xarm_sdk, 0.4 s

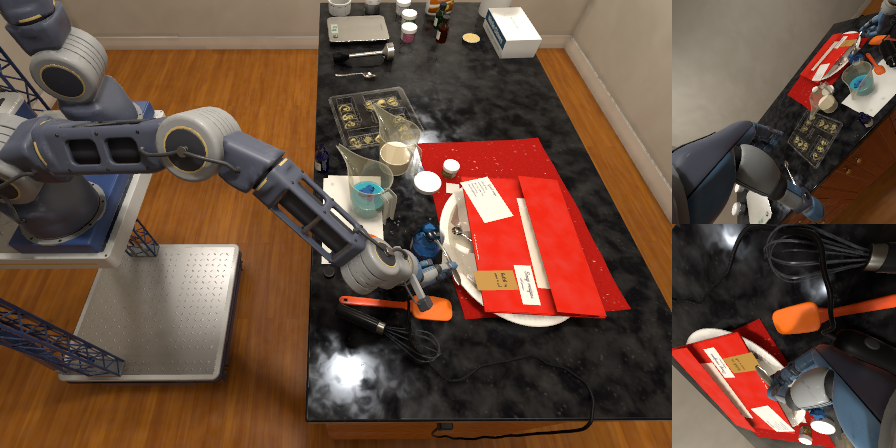R 984 -250 107, 94 32 -7, -10 6 -99, 0, tips 13 33 104, 20 43 106, 6 44 104, -8 37 47. L 591 276 386, 0 0 -100, -100 0 0, 81, tips 13 10 103, 18 -89 104, 3 -89 105, -11 -90 102. Camera 757 -575 760, 0 55 -84, 100 -1 0
right.set_servo_cartesian([983.6, -250.2, 107.1, -94.2, 5.2, -71.5])
right.set_gripper_position(0)
right.move_thumb(12.8, 33.2, 104.5)
right.move_index(20.0, 42.8, 105.8)
right.move_middle(6.0, 44.3, 104.0)
right.move_ring(-8.5, 36.6, 46.7)
left.set_servo_cartesian([591.3, 276.0, 386.0, 179.9, 0.0, -90.0])
left.set_gripper_position(850)
left.move_thumb(12.6, 10.3, 103.3)
left.move_index(17.7, -89.0, 104.3)
left.move_middle(3.4, -89.5, 105.3)
left.move_ring(-10.6, -90.1, 102.1)

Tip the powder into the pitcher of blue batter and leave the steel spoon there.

right.set_servo_cartesian([986.4, -262.5, 114.9, -92.7, 18.4, -70.8])
right.set_gripper_position(5)
right.move_thumb(15.7, 45.0, 100.4)
right.move_index(19.1, 41.7, 104.4)
right.move_middle(4.5, 37.6, 100.4)
right.move_ring(-8.5, 36.7, 46.7)
left.set_servo_cartesian([591.3, 275.9, 386.0, 179.9, 0.0, -90.0])
